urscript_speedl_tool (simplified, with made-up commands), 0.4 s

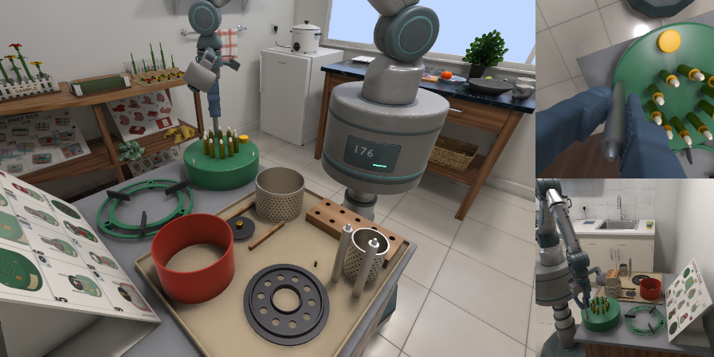R -154 298 789, 0 100 0, 21 0 -98, 15. Base. Camera 454, 1 56 83, 100 -2 0

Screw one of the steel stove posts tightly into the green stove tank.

speedl(in_tool([-0.013, -0.005, 0.000, 0.00, -0.01, 2.08]), a=5)
rq_move(230)
set_base([0.000, 0.000, 0.000])
